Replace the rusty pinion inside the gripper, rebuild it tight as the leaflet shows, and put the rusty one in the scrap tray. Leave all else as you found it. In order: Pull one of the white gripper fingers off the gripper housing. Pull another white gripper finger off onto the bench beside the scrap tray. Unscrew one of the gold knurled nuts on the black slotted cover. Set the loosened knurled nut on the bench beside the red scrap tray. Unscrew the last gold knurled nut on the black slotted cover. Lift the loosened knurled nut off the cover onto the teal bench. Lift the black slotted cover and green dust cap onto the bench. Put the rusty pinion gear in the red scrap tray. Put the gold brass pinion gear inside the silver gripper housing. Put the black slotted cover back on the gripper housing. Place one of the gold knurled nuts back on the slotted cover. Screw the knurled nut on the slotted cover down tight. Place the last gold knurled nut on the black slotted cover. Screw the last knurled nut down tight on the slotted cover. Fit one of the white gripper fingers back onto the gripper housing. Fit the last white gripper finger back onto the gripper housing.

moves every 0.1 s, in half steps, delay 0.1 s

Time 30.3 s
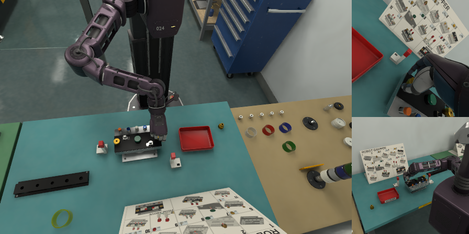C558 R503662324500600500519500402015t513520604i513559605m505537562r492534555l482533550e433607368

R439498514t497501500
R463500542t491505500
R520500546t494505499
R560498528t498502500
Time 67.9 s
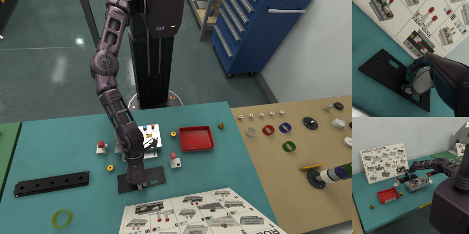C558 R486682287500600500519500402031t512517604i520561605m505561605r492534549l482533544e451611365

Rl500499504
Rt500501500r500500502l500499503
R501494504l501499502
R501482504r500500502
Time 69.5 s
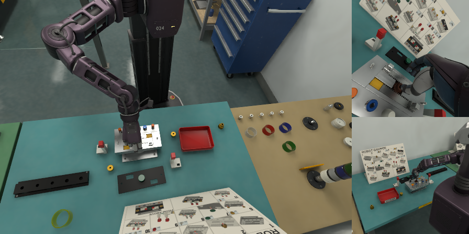C558 R479663320500600499519499402032t512517604i520562605m505562605r492534555l482533550e418597374

R499528509
R501522502
hold
hold
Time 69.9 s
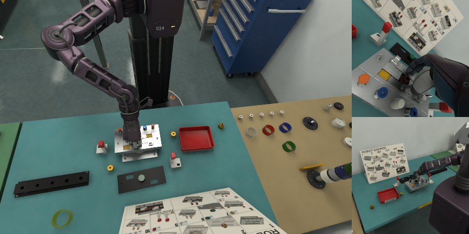C558 R479667322500600500519500402032t512517604i520562605m505562605r492534555l482533550e418598374

hold
Rt500504500i500495500m500496500
hold
Rt500504500m500496500
Rt500504500i500495500m500496500
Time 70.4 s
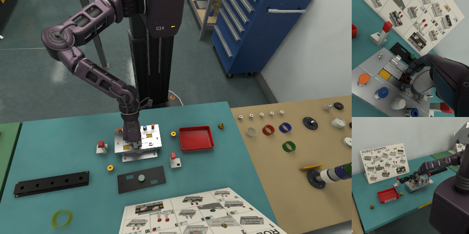C558 R479667322500600500519500402025t512521604i520558605m505558605r492534555l482533550e418598374

Rm500496500
Rt500503500i500495500m500496500
Rt500503500i500495500m500496500
Rt500503500i500495500m500496500
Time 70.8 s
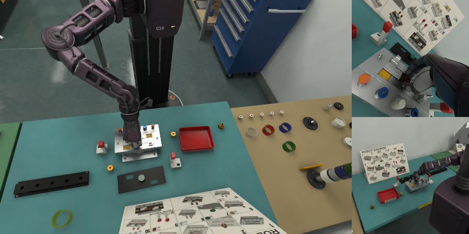C558 R479667322500600500519500402017t513524604i520553605m505554605r492534555l482533550e418598374

Rt500504500i500495500m500496500
Rt500499500i500495500m500496500
Ri499500500m500496500
Rm500495500
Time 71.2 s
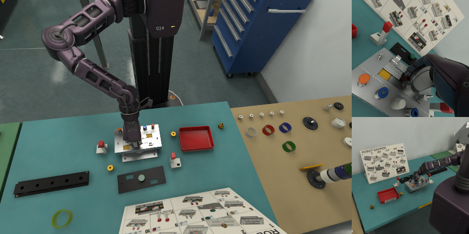C558 R479667322500600500519500402011t512525605i521548606m505549605r492534555l482533550e418598374

Rt500502500i499497499m501500500
Rt501508498i499494498m500498498l500500499
Rt501512497i499492498m500496497r500500497l501500498
Rt501510497i499494498m499496498
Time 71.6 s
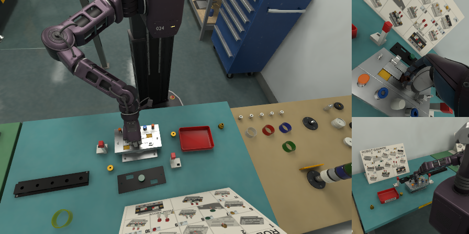C558 R479667322500600500519500402009t512526604i520548606m505548604r492534554l482533549e418598374

R501490504t501510497i499493498l501500498
R501476504r500500498l501500498
R503460503r500500498
R508446504r500500498l500500498e494474502
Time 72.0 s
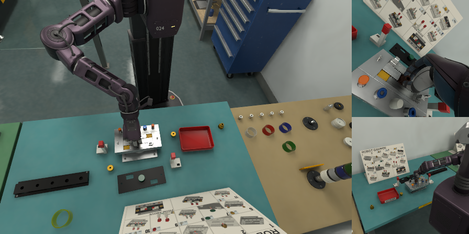C558 R479663322500600500519500402008t512527604i521548606m505547604r492534551l483533547e417597375

R523440505e508468493
R548448511t502511497i498492497m500496498r500500498l500500498e526474483
R575468517t502513496i497491496m500495498r500500498
R596492521i497490496l500501498
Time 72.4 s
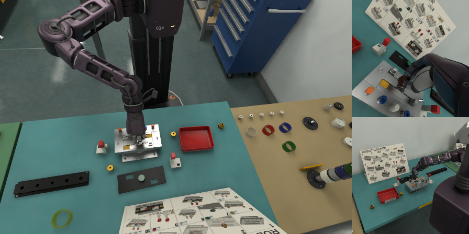C558 R487654324500600500519500402008t512527604i521547606m505547604r492534549l482533545e422592371

R609510524t502514496r500501498
R612520526
R614522525l500501499e597514469
R612524526e602516476
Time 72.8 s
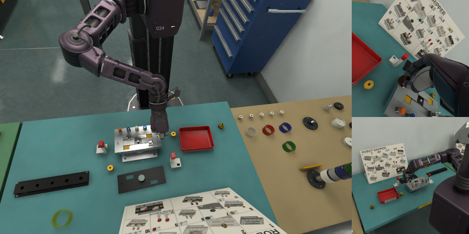C558 R509657328500600500519500402008t512527604i520548606m505547605r492534547l482534543e440595364

R610524526e606520483
R610524526r499501500l500501500e607526491
R605524524e603526499
R599526524e597524505
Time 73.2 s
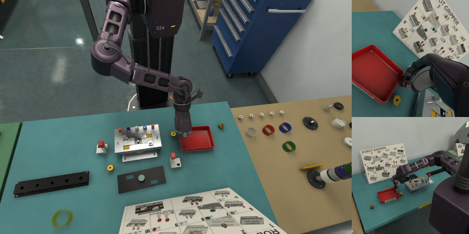C558 R531662332500600500519500402008t512527604i520548606m505547605r491535547l482535543e461600362

R578526518e575518509
R551524514e549518509
R528516508
hold
